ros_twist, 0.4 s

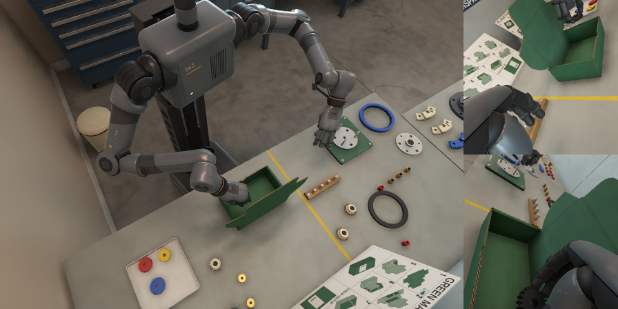R 468 -165 988, 7 -5 -100, 67 75 0, 36, tips 16 10 124, 25 64 125, 6 62 125, -13 42 57. L 495 262 1014, 2 0 -100, -56 83 -1, 75, tips 17 -1 124, 28 -93 125, 6 -93 124, -17 -93 121. Base. Camera 672 -392 1892, -34 33 -88, 67 74 2

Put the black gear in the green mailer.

right_twist: {linear: {x: 0.065, y: 0.188, z: -0.043}, angular: {x: -0.04, y: -0.02, z: 0.46}}
right_gripper: {position: 0.022}
right_thumb: {thumb_x: 0.000, thumb_y: 0.000, thumb_z: 0.000}
right_index: {index_x: 0.000, index_y: 0.000, index_z: 0.000}
right_middle: {middle_x: 0.000, middle_y: 0.000, middle_z: 0.000}
right_ring: {ring_x: 0.000, ring_y: 0.000, ring_z: 0.000}
left_twist: {linear: {x: 0.000, y: 0.000, z: 0.000}, angular: {x: 0.00, y: 0.00, z: 0.00}}
left_gripper: {position: 0.075}
left_thumb: {thumb_x: 0.000, thumb_y: 0.000, thumb_z: 0.000}
left_index: {index_x: 0.000, index_y: 0.000, index_z: 0.000}
left_middle: {middle_x: 0.000, middle_y: 0.000, middle_z: 0.000}
left_ring: {ring_x: 0.000, ring_y: 0.000, ring_z: 0.000}
cmd_vel: {linear: {x: 0.000, y: 0.000}, angular: {z: 0.000}}
